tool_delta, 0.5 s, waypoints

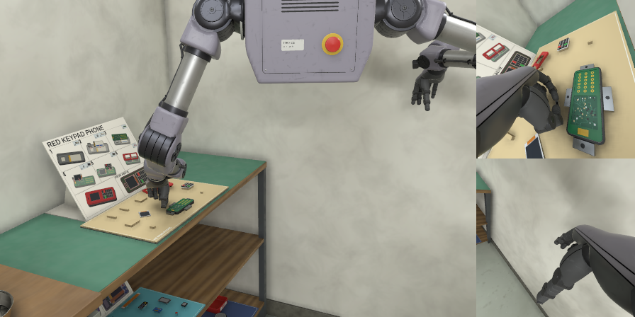R 631 303 1554, 0 100 0, 6 0 100, 96, tips 15 -12 123, 26 105 124, 5 106 125, -16 106 122, -40 102 103. L -277 639 1488, 0 100 0, 18 0 -98, 1, tips 16 -34 108, 22 -57 109, 5 -43 71, -11 -40 63, -27 -37 57. Base. Camera 648, -1 30 95, 100 2 0

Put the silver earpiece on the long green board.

R500500500 L507519482500500464499t501496498i500503499m500500496r500499497l500499498 B500500500
